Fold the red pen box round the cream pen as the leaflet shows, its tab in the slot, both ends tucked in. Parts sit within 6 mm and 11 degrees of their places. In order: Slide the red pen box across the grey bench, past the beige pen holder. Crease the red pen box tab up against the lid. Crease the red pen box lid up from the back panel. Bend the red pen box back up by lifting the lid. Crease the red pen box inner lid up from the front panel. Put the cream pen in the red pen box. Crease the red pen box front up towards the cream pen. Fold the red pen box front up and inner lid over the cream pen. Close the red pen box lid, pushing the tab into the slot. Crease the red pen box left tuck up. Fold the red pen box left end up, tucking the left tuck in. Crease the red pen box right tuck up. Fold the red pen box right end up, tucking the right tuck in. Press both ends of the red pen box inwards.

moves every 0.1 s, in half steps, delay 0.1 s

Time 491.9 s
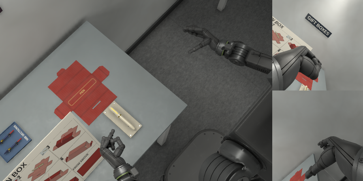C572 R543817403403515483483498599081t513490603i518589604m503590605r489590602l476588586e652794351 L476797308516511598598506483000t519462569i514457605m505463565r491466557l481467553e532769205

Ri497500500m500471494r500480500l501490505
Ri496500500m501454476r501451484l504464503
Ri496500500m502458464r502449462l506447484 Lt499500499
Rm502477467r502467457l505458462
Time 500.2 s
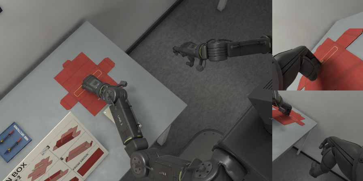C572 R540847395481598489426493567030t513510591i513569591m505537562r491534556l482533550e641811396 L445866376465593513569535437000t518463567i514459605m505463562r491466556l481467550e505817287

L556504568i500501500e527488564
L558504567
L561504564
L565504560500500500500
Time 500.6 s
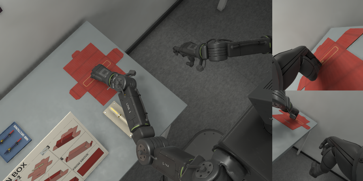C572 R540847395481598489426493567030t513510591i513569591m505537562r491534556l482533550e641811396 L454866388465593513569535437000t518463567i514459605m505463562r491466556l481467550e510816297

L571504554503500503500
L576504546504500504500e527494533
L582504529506500506500i501504499e516500513
L585504512507500507500e511510494
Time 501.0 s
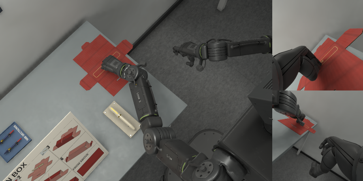C572 R540847396481598489426493567030t513510591i513569591m505537562r491534556l482533550e641811396 L465866397464592514569537438000t518463567i514458605m505463562r491466556l481467550e516815305

L585504492507500507500
L585506475507500507500
L581504459507500507500i500504499
L578504451507500507500
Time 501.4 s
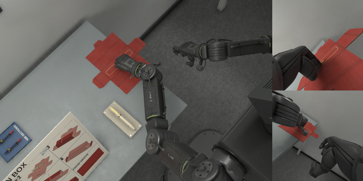C572 R540847396481598489426493567030t513510591i513569591m505537562r491534556l482533550e641810396 L479866398459590517567542439000t518463567i515459605m505463562r491466556l481467550e518818302

L575504445506500506500
L571506441506500506500
L569506439507500507500e519530439
L567506437507500507500i501504498
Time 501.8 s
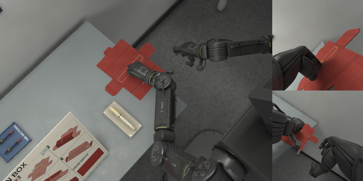C572 R540847396481598489426493567030t513510591i513569591m505537562r491534556l482533550e641810396 L491866390456587521565547441000t518463567i514459605m505463562r491466556l481467550e522825292

L565504435507500507500i501505498
L565504435506500506500
L565504435507500507500i501506498
L565504435507500507500i501507497
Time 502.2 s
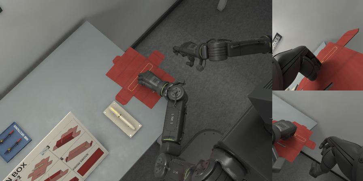C572 R540847396481598489426493567030t513510591i513569591m505537562r491534556l482533550e641811396 L502866380452584525563553443000t518463567i514458605m505463562r491466556l481467550e525830281

L565504435506500509500i501506498
L565506435506498509500i501506498
L565506435507498507500i501506498e541512445
L565506435506500506500i501505498e554512441
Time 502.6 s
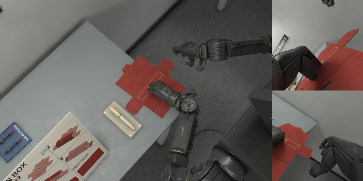C572 R540847396481598489426493567030t513510591i513569591m505537562r491534556l482533550e641811396 L512866370448581528560558445000t518463567i514460605m505463562r491466556l481467550e530832272

L564504434504500504500e560510438
L562504435e558508439
L557504441e555504445
L550504448501500501500e554500452
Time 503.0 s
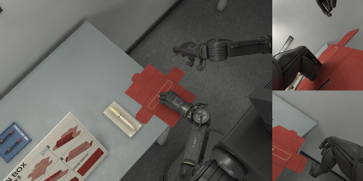C572 R540847396481598489426493567030t513510591i513569591m505537562r491534556l482533550e641810396 L523866360446578531559561447000t518463567i515461604m505463562r491466556l481467550e539834262

L538504459e543498463
L530504468
L518504479
hold
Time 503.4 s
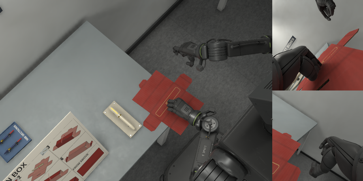C572 R540847396481598489426493567030t513510591i513569591m505537562r491534556l482533550e641810396 L530866353446578531558562447000t518463567i515461604m505463562r491466556l481467550e546834255

hold
hold
R476502484497498497500 L503498494
R448506470496496493500 L504492496499502501500
